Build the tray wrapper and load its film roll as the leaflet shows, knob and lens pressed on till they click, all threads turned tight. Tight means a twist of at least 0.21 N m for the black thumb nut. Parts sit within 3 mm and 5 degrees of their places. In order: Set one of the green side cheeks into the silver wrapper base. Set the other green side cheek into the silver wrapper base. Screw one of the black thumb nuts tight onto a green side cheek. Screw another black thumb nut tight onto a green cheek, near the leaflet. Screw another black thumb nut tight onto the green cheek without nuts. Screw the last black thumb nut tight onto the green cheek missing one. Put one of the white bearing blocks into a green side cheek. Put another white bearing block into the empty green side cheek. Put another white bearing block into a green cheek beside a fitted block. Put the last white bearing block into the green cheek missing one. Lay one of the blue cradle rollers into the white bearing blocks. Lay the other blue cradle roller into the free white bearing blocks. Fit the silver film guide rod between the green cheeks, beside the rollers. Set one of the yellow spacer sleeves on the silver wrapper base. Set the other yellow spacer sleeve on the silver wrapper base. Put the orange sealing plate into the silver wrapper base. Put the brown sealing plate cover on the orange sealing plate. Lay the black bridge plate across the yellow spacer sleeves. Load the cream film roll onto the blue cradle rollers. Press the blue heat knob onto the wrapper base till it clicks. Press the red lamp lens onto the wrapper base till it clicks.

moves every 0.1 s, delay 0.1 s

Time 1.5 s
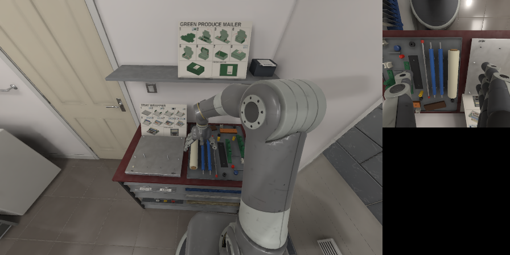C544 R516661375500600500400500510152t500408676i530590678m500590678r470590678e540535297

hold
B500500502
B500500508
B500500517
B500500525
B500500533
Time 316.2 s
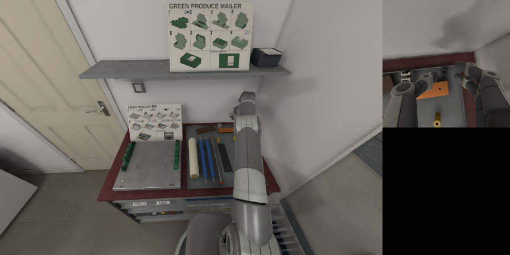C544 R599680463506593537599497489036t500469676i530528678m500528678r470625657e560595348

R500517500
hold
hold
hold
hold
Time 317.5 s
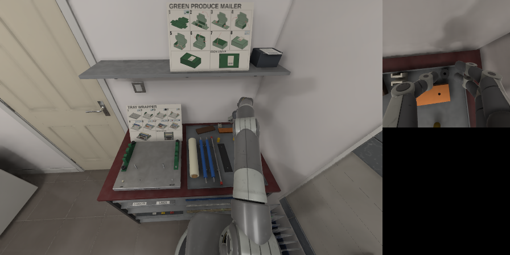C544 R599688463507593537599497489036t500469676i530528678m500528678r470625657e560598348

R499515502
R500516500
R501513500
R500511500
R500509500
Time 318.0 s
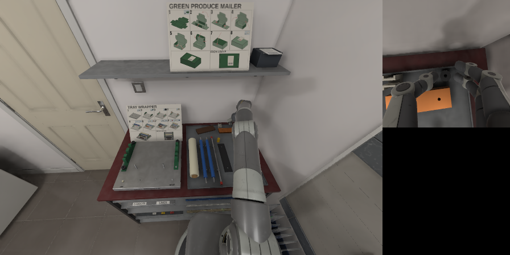C544 R599695464507593536599497490036t500469676i530528678m500528678r470625657e561604350

R500505500
R500502500
hold
Rt500504500i500497500m500496500
Rt500507500i500494500m500494500
Rt500503500i500498500m500498500r500499501
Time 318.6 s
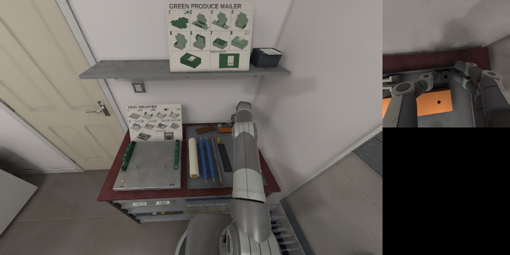C544 R599697464506593537599497490034t500470676i530528678m500528678r470625657e562606350

Rt500508498i500495499m500495499r500495504
Rt500512497i500492498m500492498r500493506
Rt500512497r500493506
Ri500494498m500492498r500492506
Rt500508497i500496499m500490497r500492506
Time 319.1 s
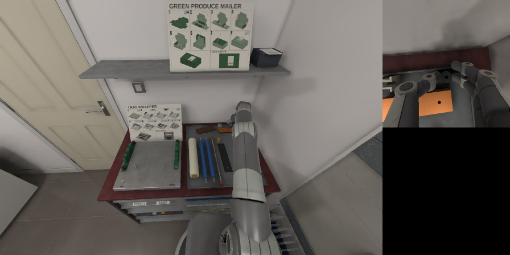C544 R599698464506593537599498490021t500477675i530518676m500522678r470619662e562606350

Rt500508498r500492506
Ri500498500r500492505
Rm500489497r500492505
Ri500499500
Rt500509497i500499500r500494503
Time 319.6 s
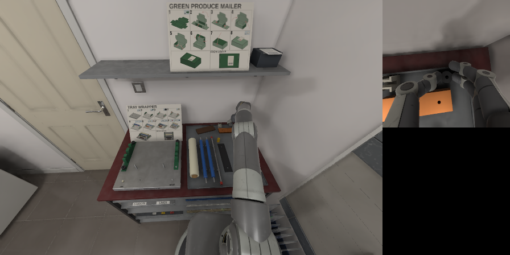C544 R599698464506593537599497490021t500478675i530514675m500522678r470606671e561606350

R501500500
R501492500500499500500m500488497r500495502
R500481499500497500500t500507498i500501501m500489497r500495502
R497468497500492500500t500503499i500503501m500491497r500495502
R495460495500487500500t500502500i500504502m500492498
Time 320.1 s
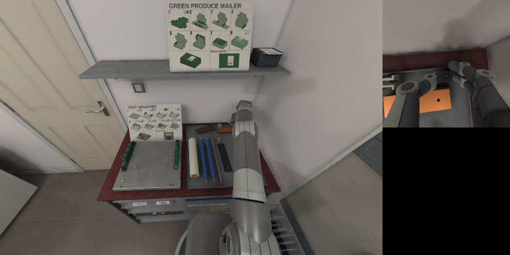C544 R599694464506593537600497492021t500479675i530514675m500523678r470598675e562603349

R490458491500484500500i500503501r500499501
R484459485500483500500t500505498i500501500m500491497
R477464480500482500500t500507498i500498499r500499500
R473471476499482500500t500508497m500490497
R471479474499482501500t500509497i500497499m500489497
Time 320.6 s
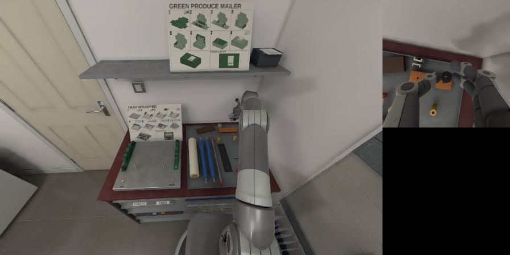C544 R592672457495592538598496521021t500477675i530516676m500522678r470596676e562582342

R470485474499482501500t500510497i500497499m500488496
R470491473499482500500t500509497
R469495473499482500500t500510497i500498500m500487496
R469497473499482501500i500498500
R471498474499482501500
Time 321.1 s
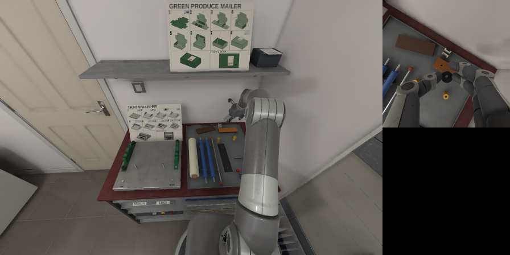C544 R575665442483593534584496554021t500479675i530513675m500523678r470595676e560564331

R471500474499482500500
R471501474499482500500
R471500475499481500500
R472500475499482501500
R472501475499482501500
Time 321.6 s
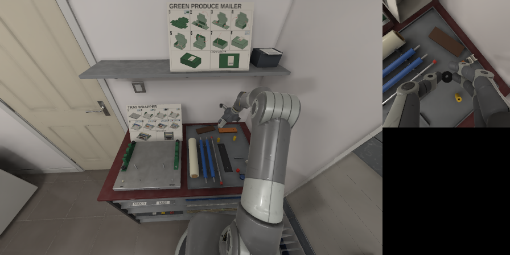C544 R558664428473593525560496580020t500479675i530511675m500523679r470595676e560555324

R472500476499482500500
R471500476499482500500
R471500476499482500500t500509497m500485495
R472500475499482500500
R471499476500482501500
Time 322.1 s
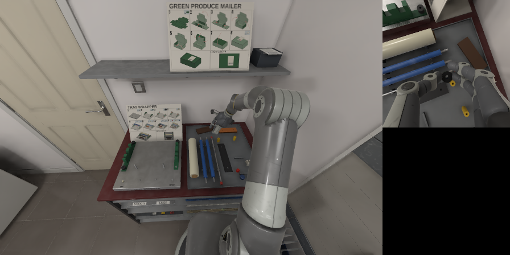C544 R542664414466593514529497596020t500479675i530511675m500523679r470595676e558550319

R472500476500482501500
R472500476499482500500
R470500475499482500500
R470500475499482500500
R471500475499482500500
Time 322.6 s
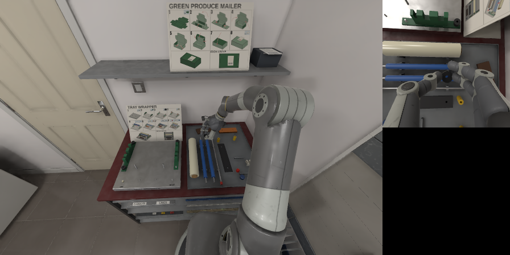C544 R526664399463593501495497600020t500479675i530511675m500523679r470595676e556547315

R471500475500482500500
R470500474500482500500
R469500474499482500500
R469501475499482500500
R468501474499482501500t500507498i500501501m500487496
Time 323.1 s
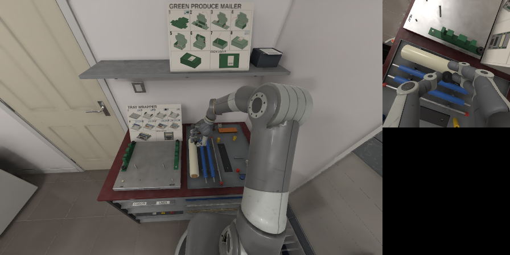C544 R509664385465593488460497592020t500479675i530511675m500523679r470595676e551545313

R467502472500482501500t500503499i500504501m500489496r500499501
R467504472500482500500t500505498
R467508472500482500500t500503499i500504501m500491497r500500501
R466513473499483500500r500502499
R468520473499482500500
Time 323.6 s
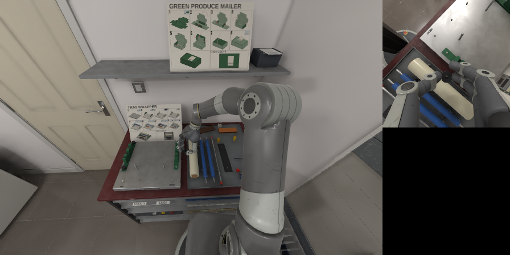C544 R491667369471593477431497573021t500478676i530515676m500522678r470594677e545544313

R471526476500483500500r500502499
R479529483500485500500
R488530489500488500500t500505498i500499499m500491497
R494525495500493501500t500504499i500501500m500492498r500499500
R498518499500496501500t500505499i500499500
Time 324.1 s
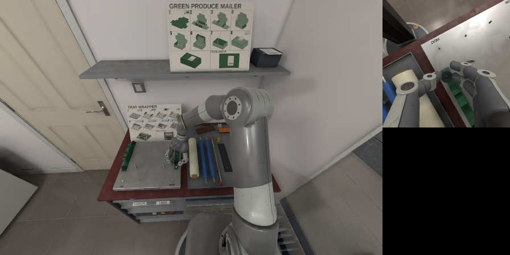C544 R478681358480593468413498549021t500477676i530516677m500522678r470597675e538551322

R500508500t500506498m500490497
R501502500t500505498i500501500m500492497
Ri500501500r500501500
hold
Rr500501500
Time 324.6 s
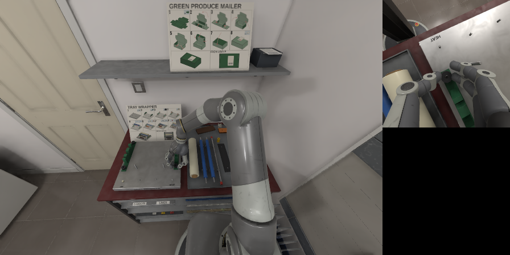C544 R477686357480592467411497545021t500477676i530516677m500522678r470596675e537554325

R500500501501500500500
R500500502
R500501502
R500501502
R500502501
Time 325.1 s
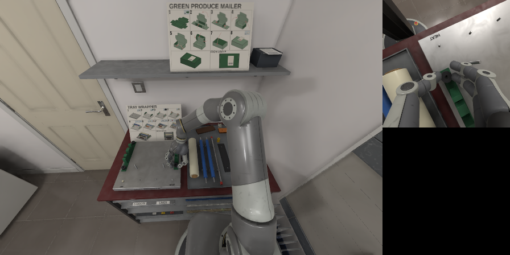C544 R477686358480593468411497545021t500477676i530516677m500522678r470597675e537554325

R500502500
R500502500
R500503500
hold
R501502500
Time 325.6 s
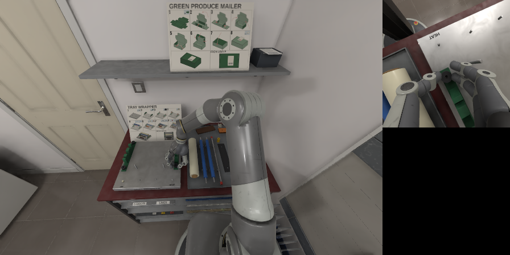C544 R477688358480593468411497545021t500477676i530516677m500522678r470597675e537555325

hold
Ri500499500
Rt500506499m500491498r500499500
Rt500507498i500498499m500490497
R500501500500501500500t500509498i500497499m500488497r500498500
R500501500500508500500t500510497i500496499m500487496
R501501500500514500500
R501501500500510500500r500500501
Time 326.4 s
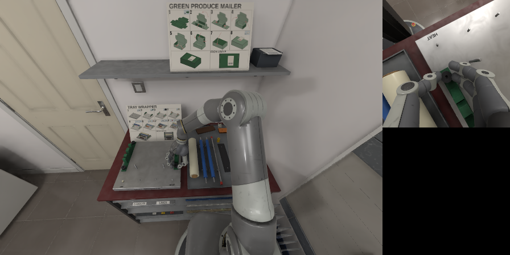C544 R477688358478593470415497552021t500478676i530513676m500522678r470595676e537555325

hold
hold
R500500500
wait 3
Rt500508497m500489497
Rt500504499m500495499
Rt500499500m500501500
Rt500498500i500502500m500502500
Rt500497500i500504500m500503500
Rt500496500i500505500m500504500
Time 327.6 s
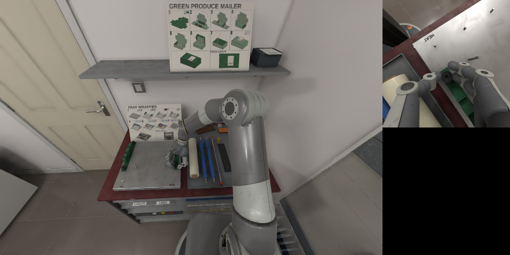C544 R477687358476593471418497557024t500477676i530512675m500524679r470595677e538553324

Rt500492500i500512502m500506500r500512493
Rt500494500i500512502m500503500r500517491
Ri500510502r500519489
Rr500516489
R500499500t500500499
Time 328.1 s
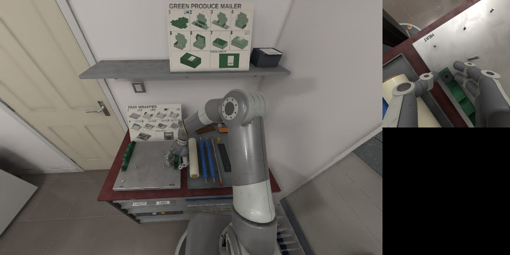C544 R477688358476593471418497557036t500469676i530525677m500529679r470611668e538554324

R500492500r500507494
R500484500r500506495
R500484499502496499500
R499489499504490497500
R498493499506486496500
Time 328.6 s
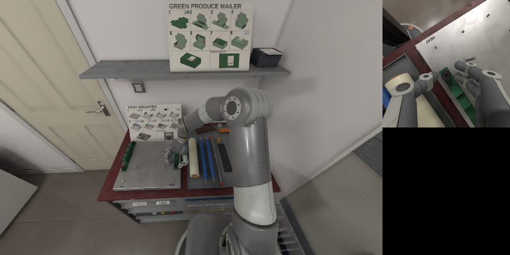C544 R477682358477593472417496555036t500470675i530527678m500529679r470624658e538551321

R498495500507485495500
R499495499507484496500
R499495499508484496500
R498496499508484496500
R498498499508484497500
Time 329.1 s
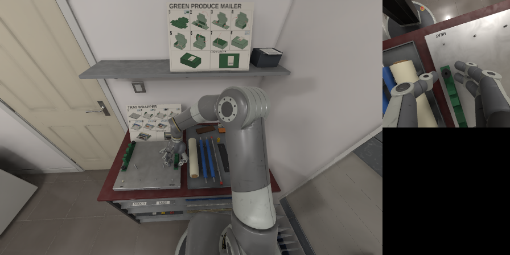C544 R477679358492598480404498528036t500470675i530527678m500529679r470624657e532547316

R498502499508484498500
R499504499509484498500
R499504498508486499500
R500504498507488499500
R500505500505491500500
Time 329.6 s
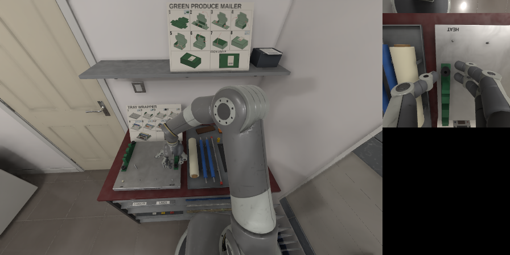C544 R476680358499600494400499498036t500470675i530527678m500529679r470624657e529544311

R500505500503494500500
R500504500
R500502499501499500500
hold
hold
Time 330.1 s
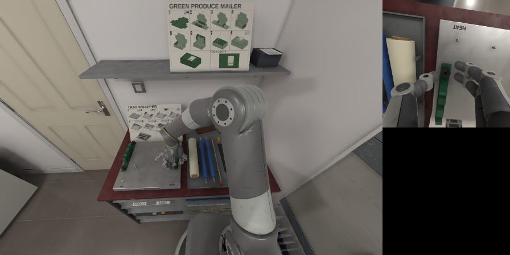C544 R476683357500600500401500488036t500470675i530527678m500529679r470624657e528544310

R500502500
R501506500
R501509500
R500510500
R500508500
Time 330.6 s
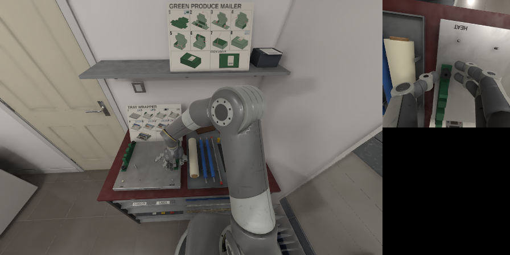C544 R476685357500600500401500488036t500470675i530527678m500529679r470624657e527545311

R500505500
R500502501
hold
R500500500
Rt500503500i500496500m500494499
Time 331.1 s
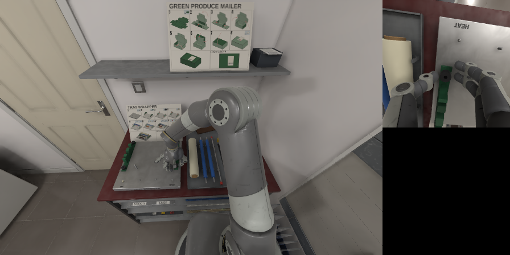C544 R476688358500600500401500488036t500470675i530527678m500529679r470624657e527546313

hold
Rt500504501i500496501m500494500
Rt500503501i500497500
Rt500504500m500498500
Rt500503499i500497499m500497499
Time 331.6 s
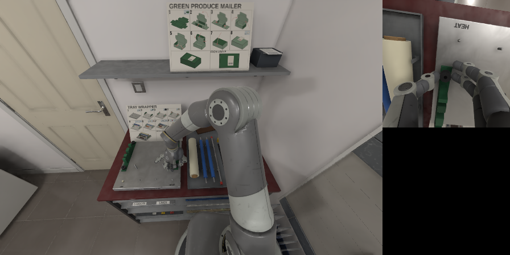C544 R476688357500600500401500488025t500474676i530523678m500522678r470624657e526546313

Rt500507498i500494498m500494498r500497503
Rt500511496i500491497m500491497r500493506
Rt500511496m500491497r500492507
Ri500494498m500491497r500492506
Rt500509497i500498500r500492506
R500499500499502500500t500507498i500501501m500493498r500492506
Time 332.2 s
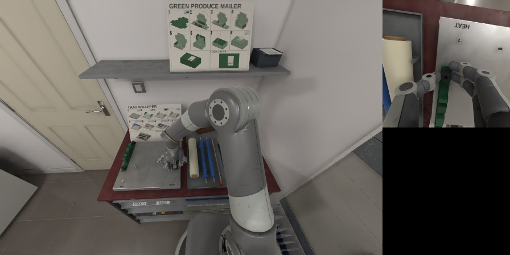C544 R476688357500600500401500488021t500476675i530513675m500521678r470616664e526546313

R499499500499514500500t500506498m500494498r500492505
R499500500500528500500t500505499i500503501m500494499
R499499500501534500500t500504499i500503501m500495499r500497502
R499499500500534500500t500503499i500503501m500496499r500496502
R499500500500534500500t500503499i500503501m500497499r500498501
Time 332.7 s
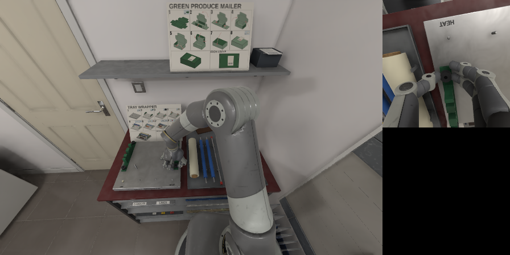C544 R476688358500600500403500523022t500475676i530515676m500521678r470606671e524545311

R499500500500532500500t500502499m500498499r500501499
R499500499500523500500t500501500i500499500m500499500
R499500500500510500500t500499500i500499499m500501500r500502499
R499500499500485500500t500498500i500501499m500503500
R500500499500460500500t500497500i500503500m500504500
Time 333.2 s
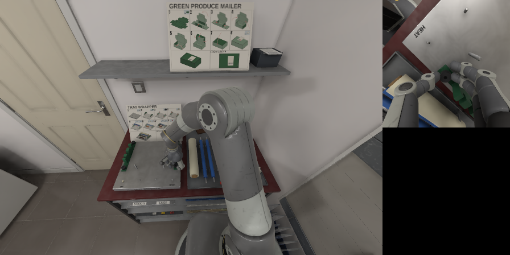C544 R476688358500600500424500565024t500474676i530517677m500521678r470606671e520545309

R501500499500450500500
R501500500500452500500t500504500i500504502m500499500r500518486
R500500500500467500500t500504499i500501501m500497499r500517487
R500500500500486500500t500508497i500497499m500493498r500509493
R499500500500515500500t500512496i500492497m500491497r500493505
